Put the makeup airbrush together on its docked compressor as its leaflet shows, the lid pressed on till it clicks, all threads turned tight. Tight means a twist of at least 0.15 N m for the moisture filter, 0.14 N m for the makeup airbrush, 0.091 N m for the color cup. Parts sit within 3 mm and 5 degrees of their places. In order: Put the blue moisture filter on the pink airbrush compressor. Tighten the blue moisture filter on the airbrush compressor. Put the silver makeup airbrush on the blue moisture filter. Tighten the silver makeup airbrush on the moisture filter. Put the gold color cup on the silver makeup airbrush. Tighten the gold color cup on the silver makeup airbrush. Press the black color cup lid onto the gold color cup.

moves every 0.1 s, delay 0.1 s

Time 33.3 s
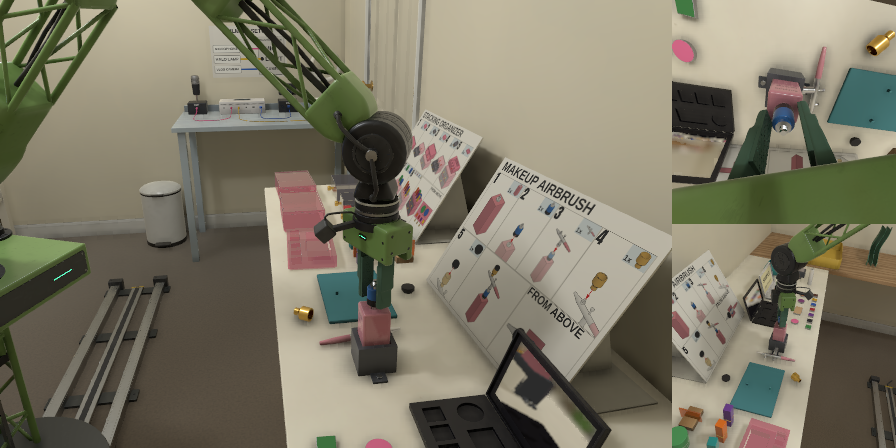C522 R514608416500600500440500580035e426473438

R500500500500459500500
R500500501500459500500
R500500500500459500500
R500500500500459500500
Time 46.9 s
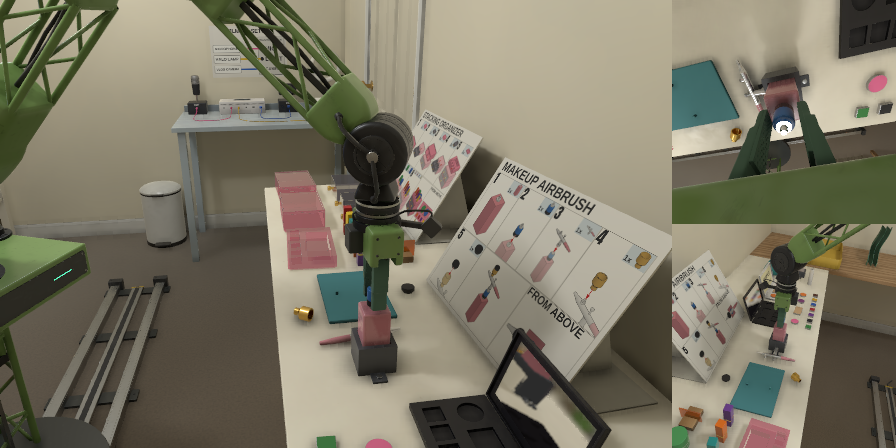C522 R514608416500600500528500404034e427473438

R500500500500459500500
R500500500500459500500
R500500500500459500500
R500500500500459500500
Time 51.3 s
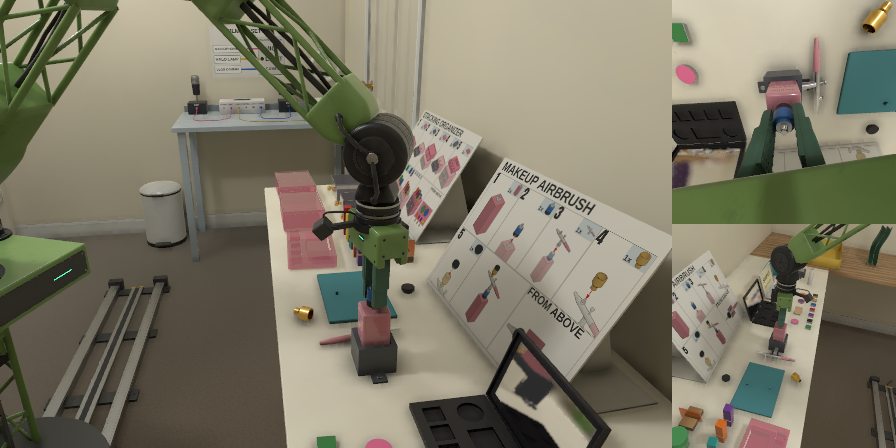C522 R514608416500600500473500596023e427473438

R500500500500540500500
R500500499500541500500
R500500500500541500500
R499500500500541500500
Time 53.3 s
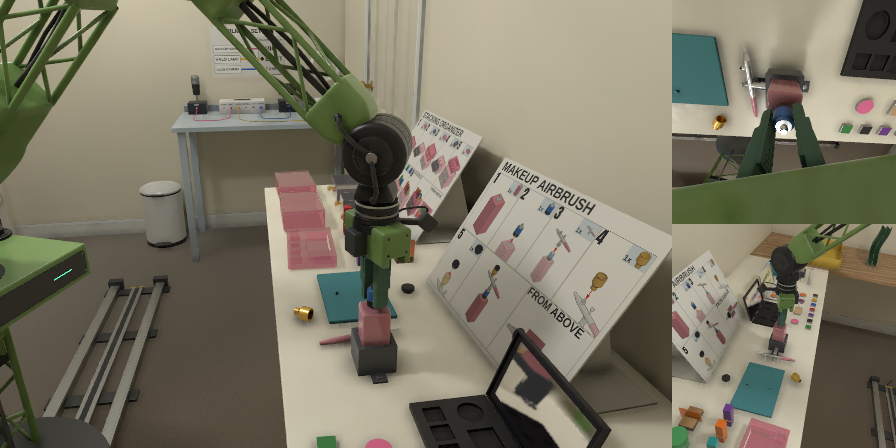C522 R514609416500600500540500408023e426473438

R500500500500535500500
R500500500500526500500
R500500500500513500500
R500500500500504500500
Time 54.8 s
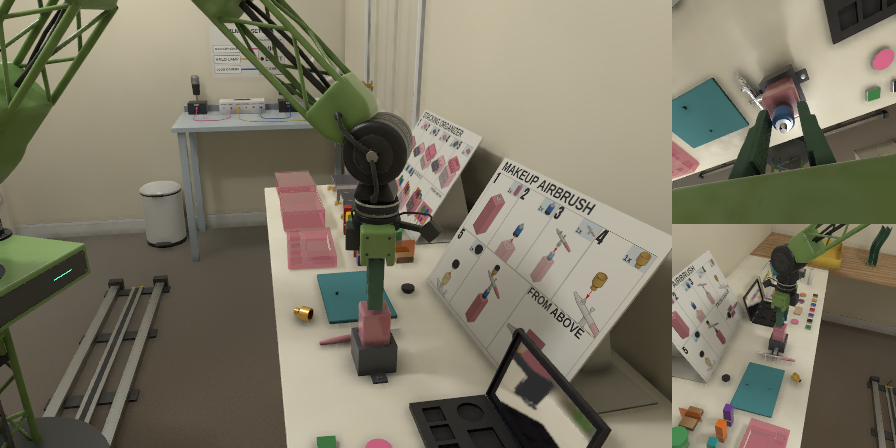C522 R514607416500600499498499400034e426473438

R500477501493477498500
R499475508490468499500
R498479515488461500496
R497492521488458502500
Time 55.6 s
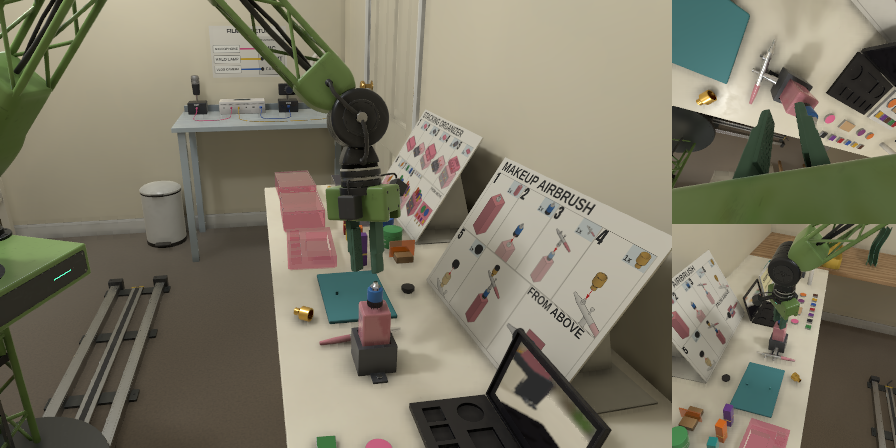C522 R512603428508597476585481450028e420465452

R498540509491460512500
R499537502493465511500
R500534496494471509500
R501525494496480506500
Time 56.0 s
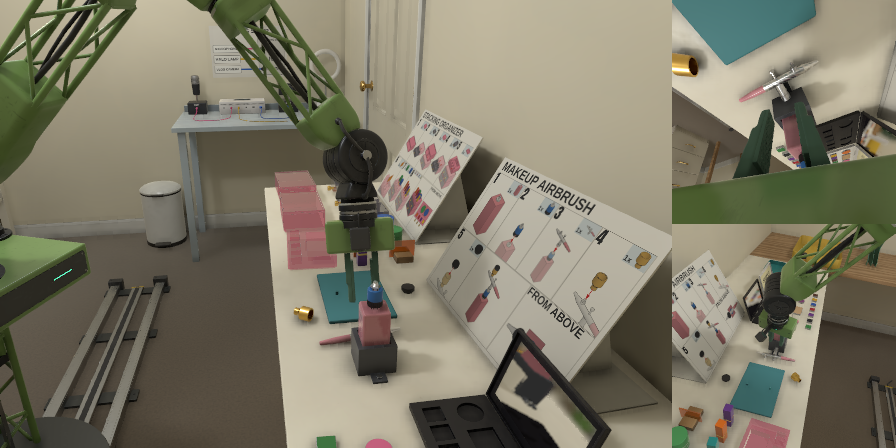C522 R511617431507595469600493500028e429472457

R501516496497488504500
R501507497499495502500
hold
R500500499500500500500
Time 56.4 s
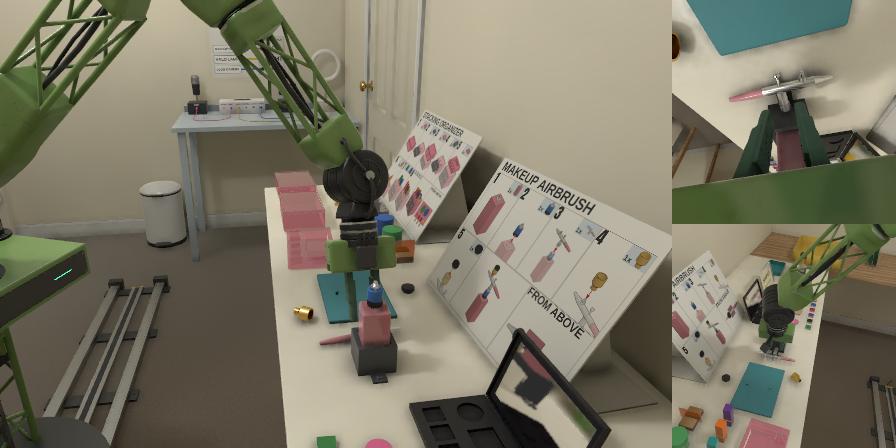C522 R512625429507594467598500521028e434477456

hold
hold
R500503499
R500507498
R501513496499500500500
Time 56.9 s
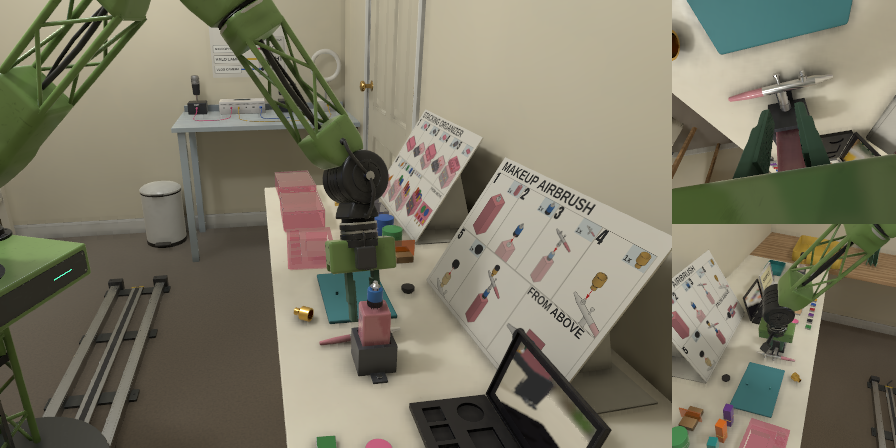C522 R512625428507594467598500521028e434477456

R501516495
R501518494
R501515494
R501512496
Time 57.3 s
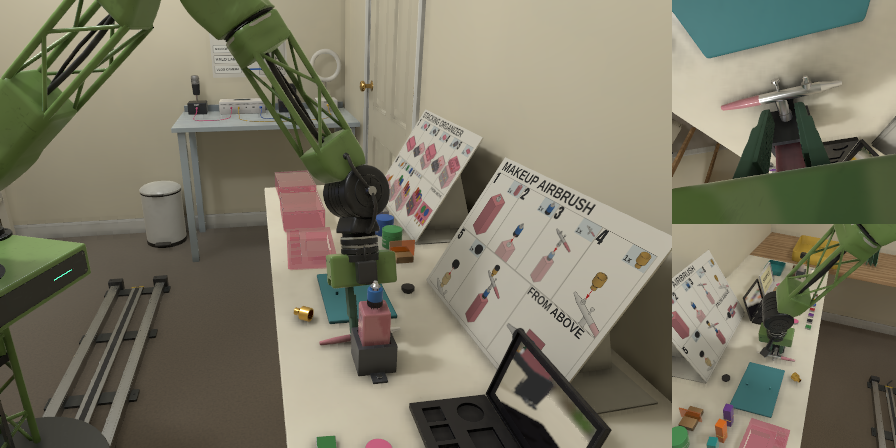C522 R512632426507594466598500521028e437481455

R501508498
R500504499
R500502499500500500472
hold
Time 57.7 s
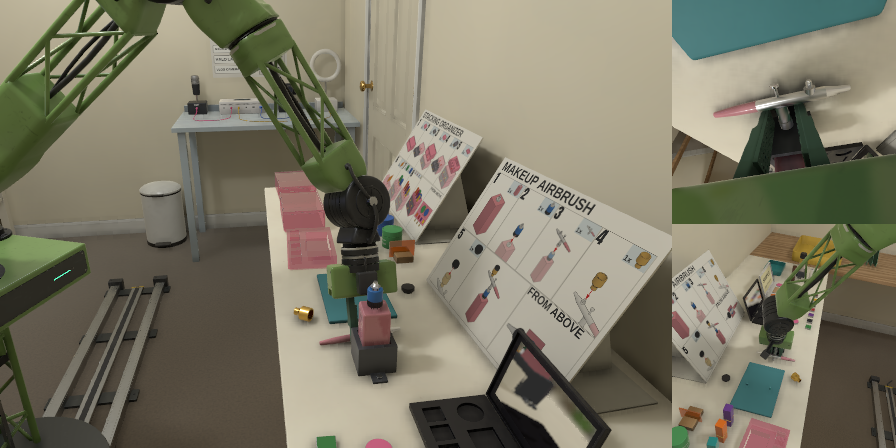C522 R512635425507594466598500521028e439483454

hold
hold
hold
hold
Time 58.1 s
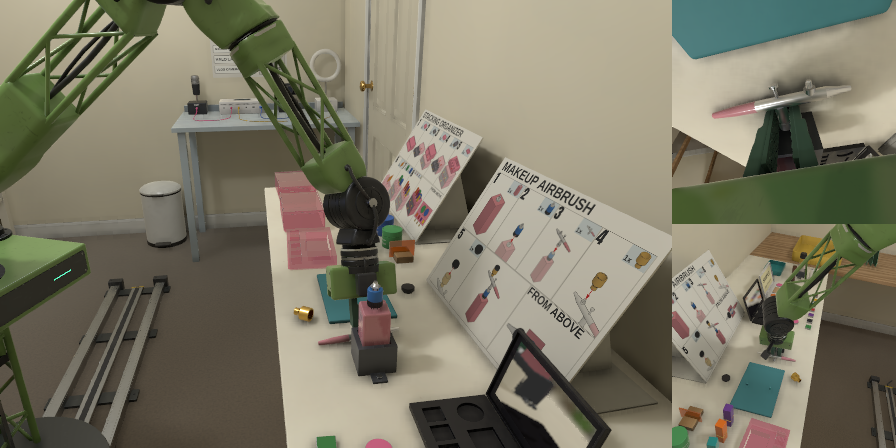C522 R512635425507594466598501521016e439483454

R501494502
R501487505
R499474510503503500500
R497466514506506500500
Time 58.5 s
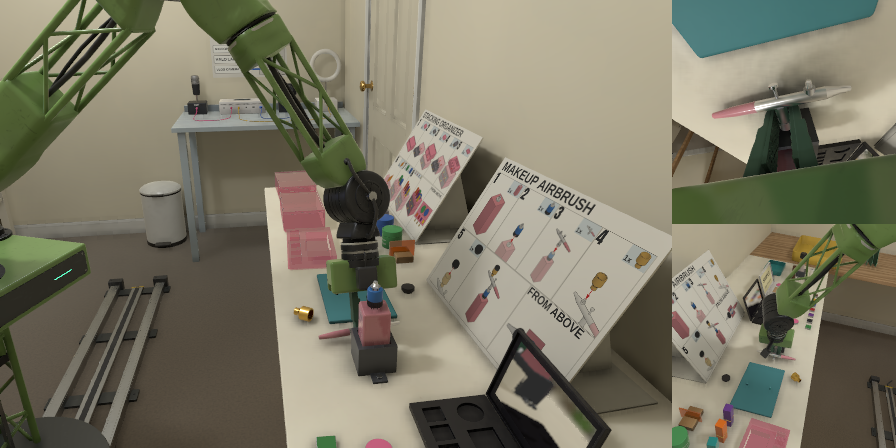C522 R512632426507594466598500521015e438482455

R496461516510510500500
R496461516515512501500
R496462516519513500500
R497462517521513499500
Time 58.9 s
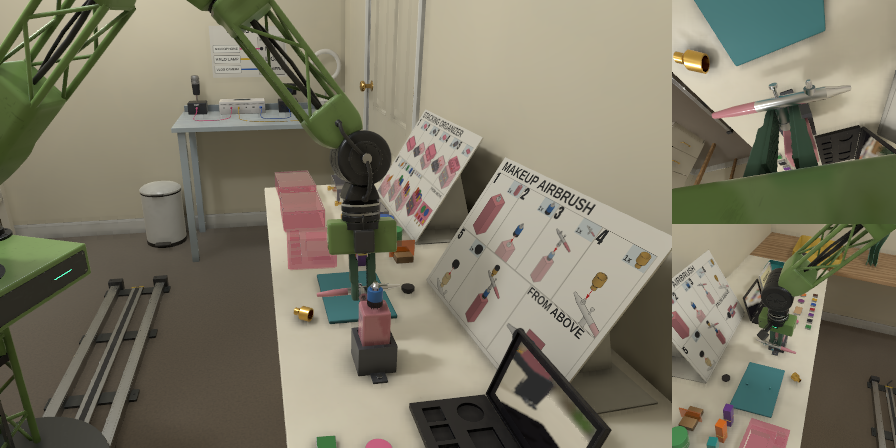C522 R511616433503598482600498506015e429473455

R497464517523512499500
R497468515525512499500
R497474511526512499500
R498483507528512498500
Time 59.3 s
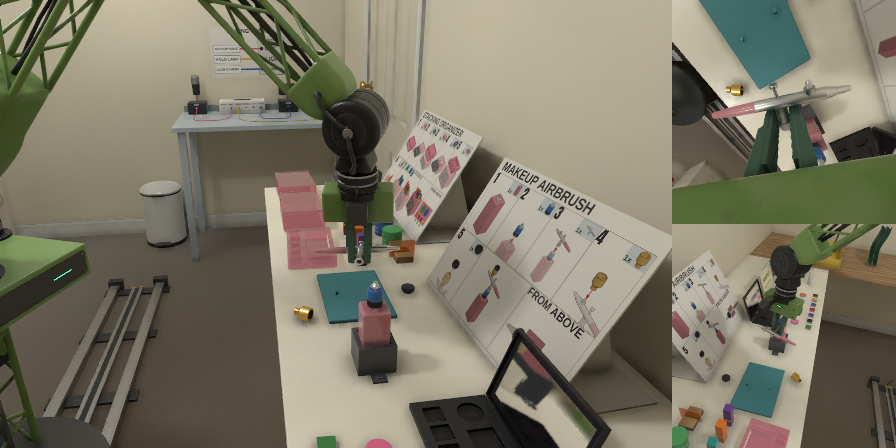C522 R509601440504599514599498486015e420465448

R498491504529513497500
R498494501529514496500
R499495500529514495500
R500496499529515494500
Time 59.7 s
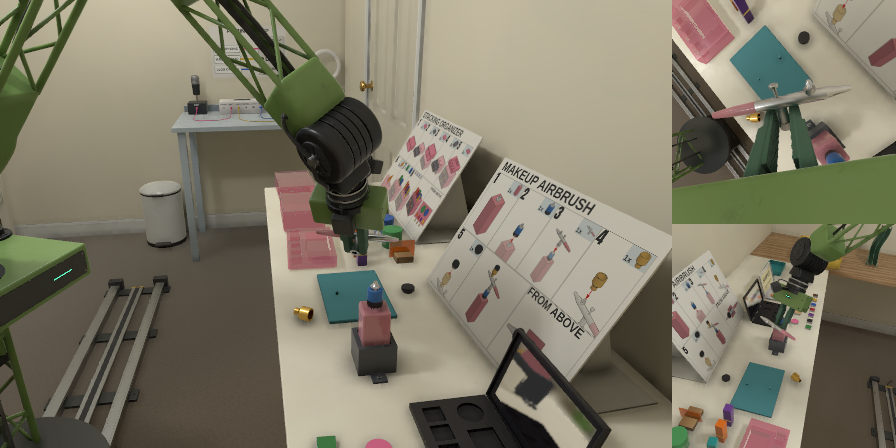C522 R509597442515586550595502468015e417465437

R500496499528516493500
R499496498526517491500
R499496497525519490500
R500496496522521490500
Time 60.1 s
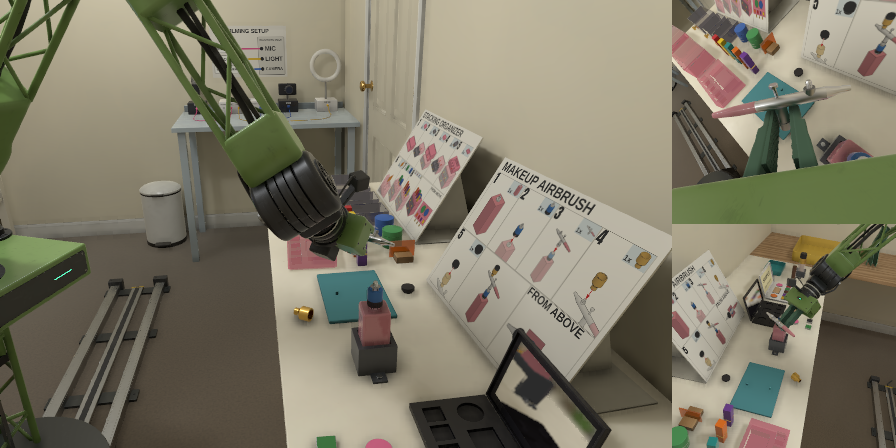C522 R509595441538558572585508448015e417468425

R501496495519522490500
R500496495516522489500
R500497494512523489500
R500497494508524490500
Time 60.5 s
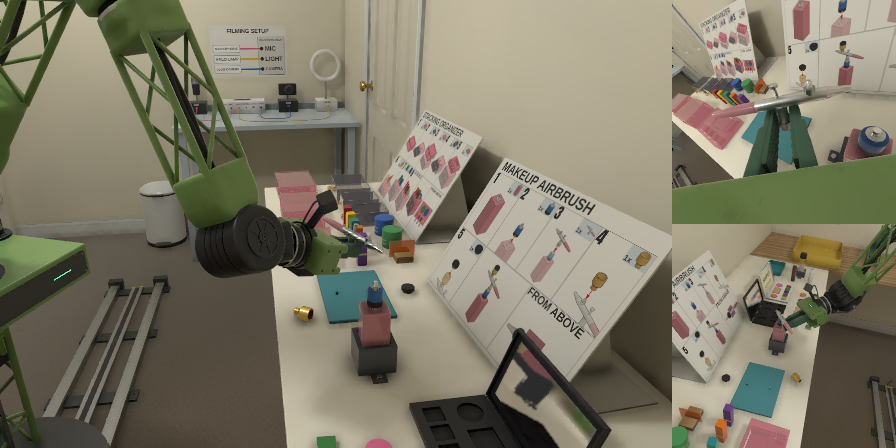C522 R509593439568531567566513426015e417470419

R500497494504525490500
R499497494501525490500
R499498493498525491500
R498498494495524492500
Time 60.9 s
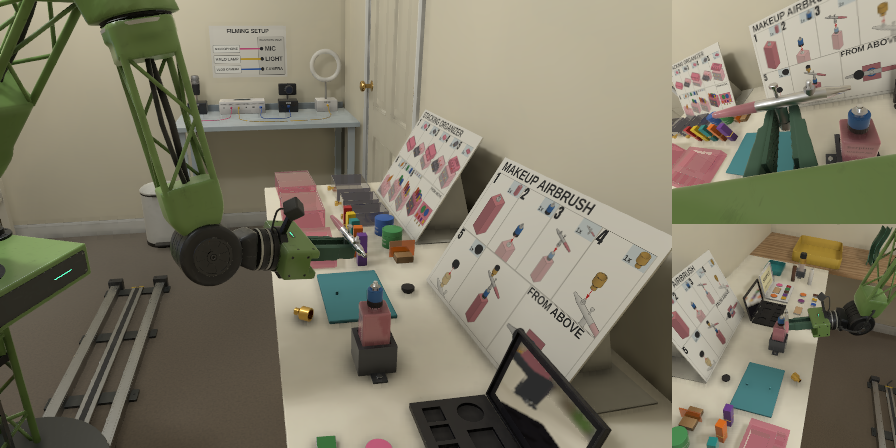C522 R508592437591517539538509408015e419470423

R499499495494519495500
R499499497495512497500
R500499499498506498500
hold
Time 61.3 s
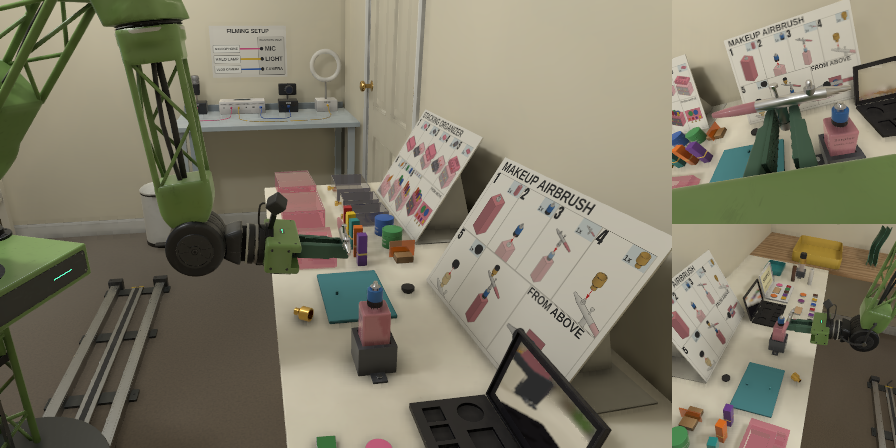C522 R508591435598513515516500401015e422470432

R501500500500500500500
hold
hold
R504499494
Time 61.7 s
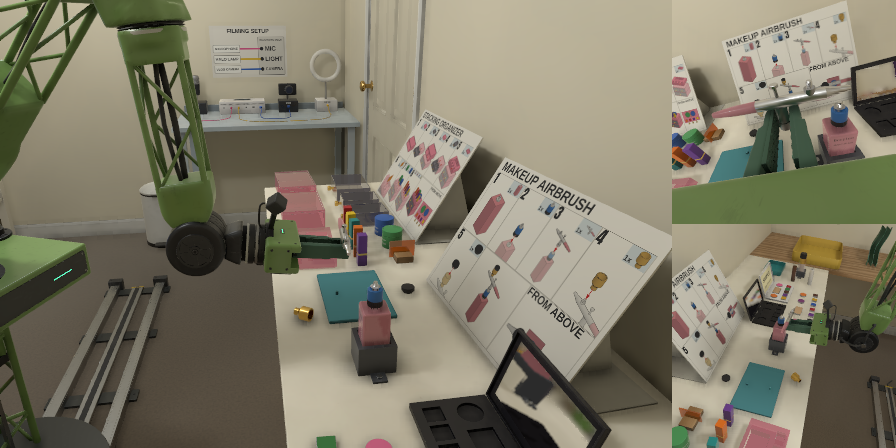C522 R508591435598512515515500401015e422471433

R510499486
R517499475500500499500
R521499467
R521500467500500499500
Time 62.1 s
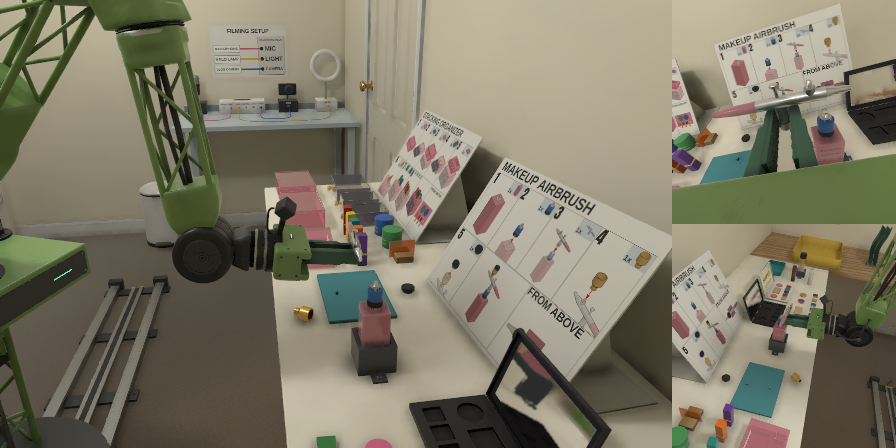C522 R513591427598512515515500401015e422472429

R517502472
R511504483500501499500
R505504492
R501503498
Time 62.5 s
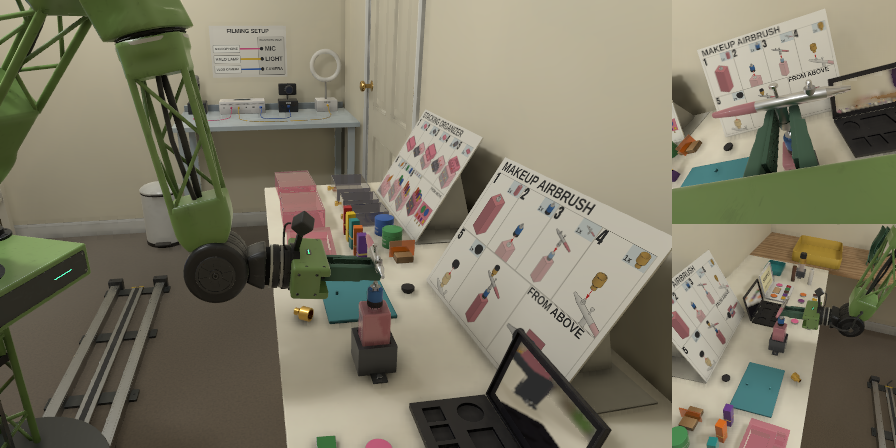C522 R520592417598510514514500401015e424475422

hold
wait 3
R500501501
hold
R500502500
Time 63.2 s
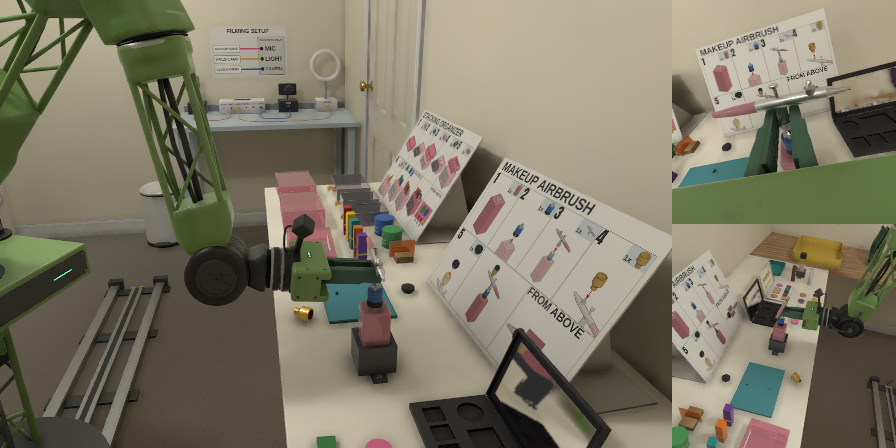C522 R520593417598510514514500401015e424476421

R500503500
R500504500
R500503500
R500503500
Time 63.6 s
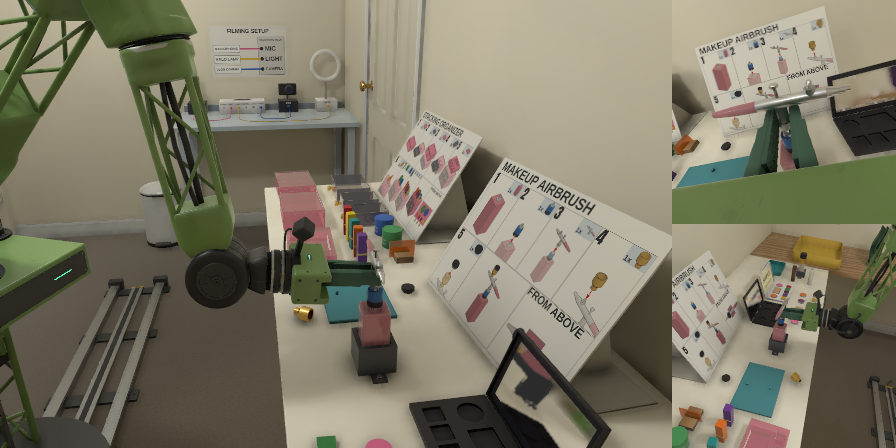C522 R520594417598510514514500401015e425477421

R500504500
hold
hold
hold
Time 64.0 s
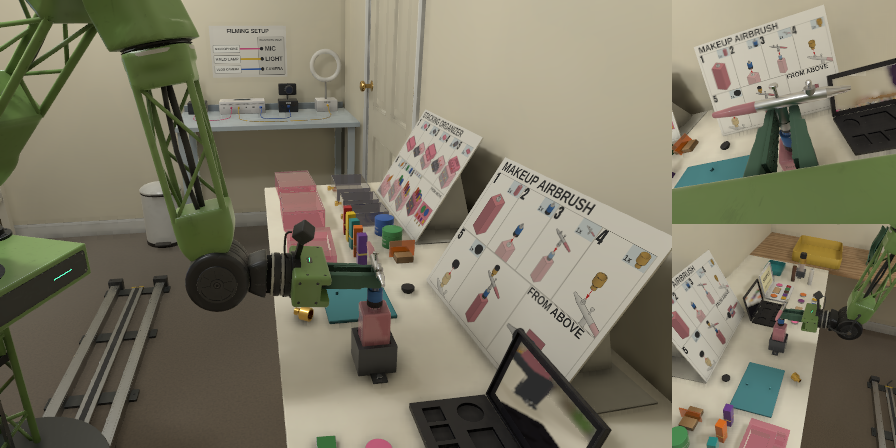C522 R520595417598510514514500401015e426478420

R500500500500500500500
hold
hold
hold
R500500500500500500513
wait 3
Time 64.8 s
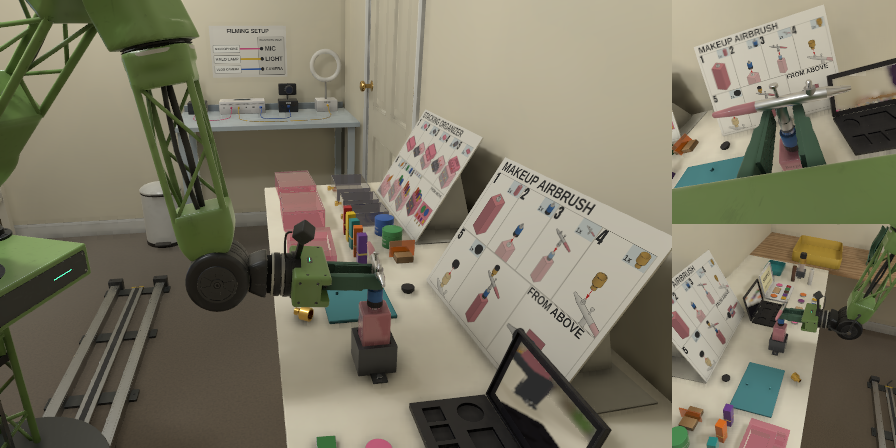C522 R520595417598510514514500401028e426478420

R498500500
R493501499
R488500499500498500500
R484495499501493501500
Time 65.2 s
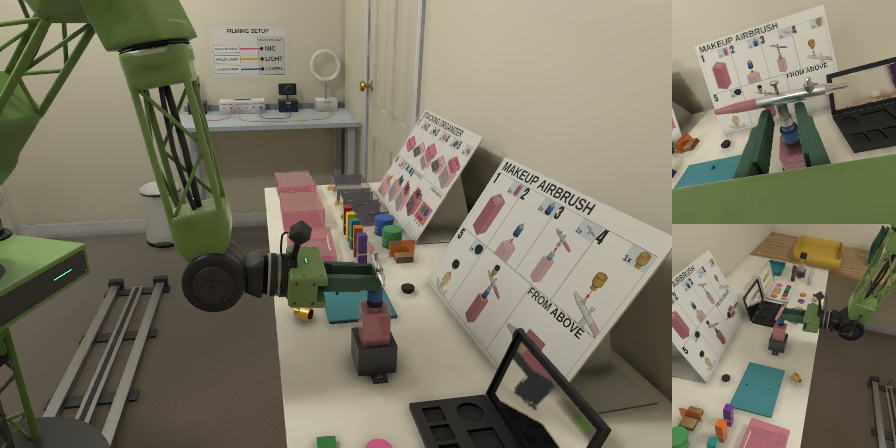C522 R518595417598510514514500401028e426478420

R485488499502487501500
R489482501502481502500
R494479503500476503500
R494478503497474504500
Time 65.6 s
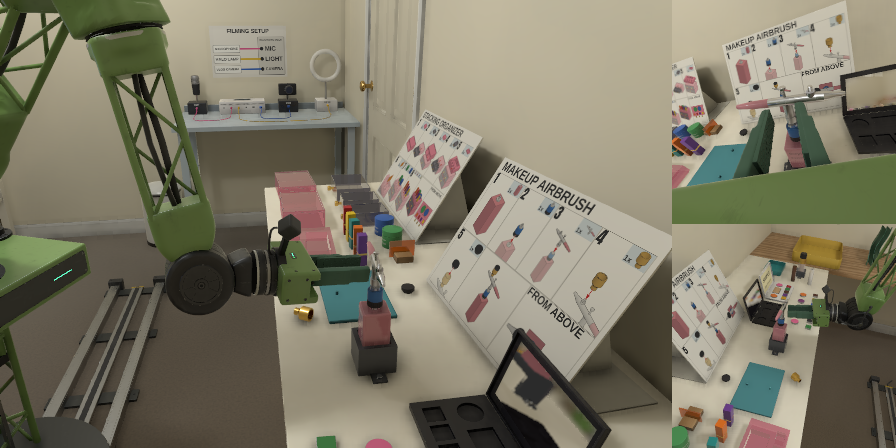C522 R513590417593512535535502406028e419474414

R494479502494474505500
R496484502490474507500
R498489502487474508500
R500497502484476509500
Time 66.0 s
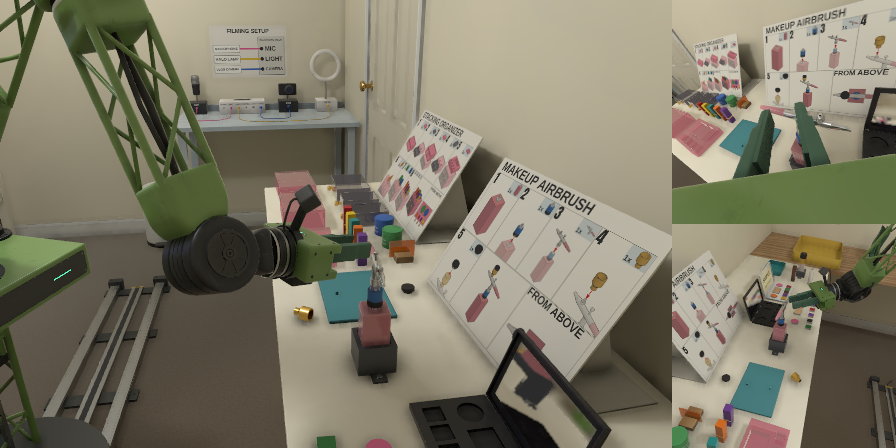C522 R511582418572524564567498426028e411470409

R501501501481477510500
R501502501478478510500
R502504500476479511500
R502503500474481511500
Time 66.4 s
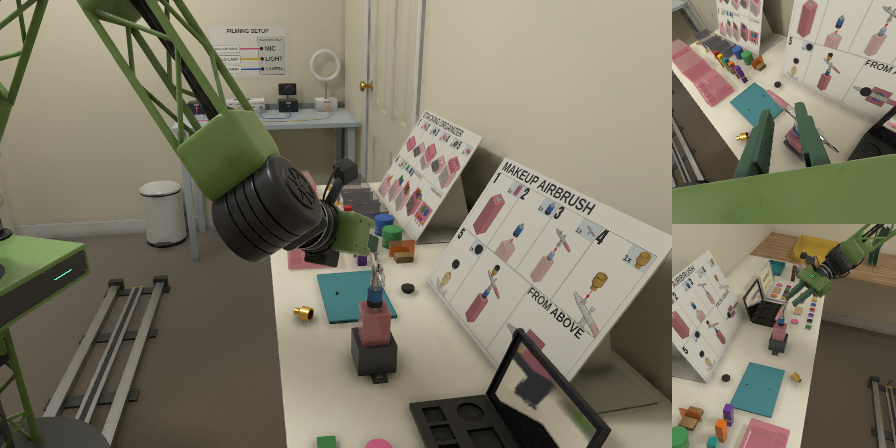C522 R511582419543553573588492454028e411468411

R503503499473483510500
R503503498471484509500
R503503497470485509500
R503503497470486508497
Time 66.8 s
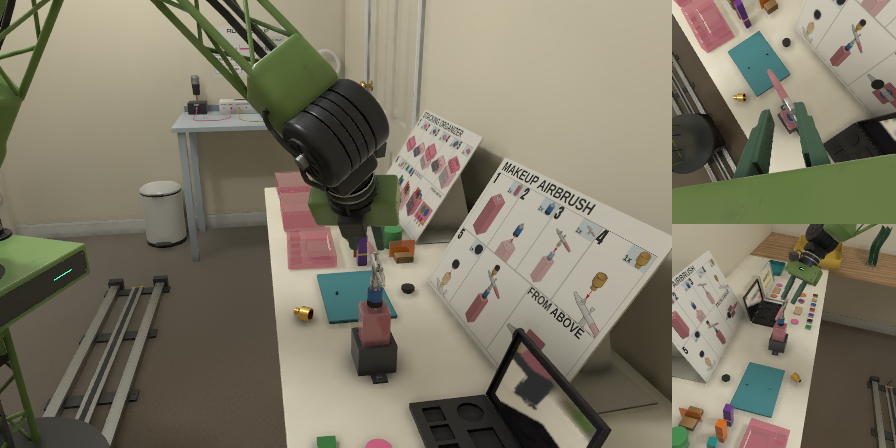C522 R512584418517583552598492481028e413466421

R503503497469487506497
R503502497469487505497
R503500498474489504500
R503500498481492503500
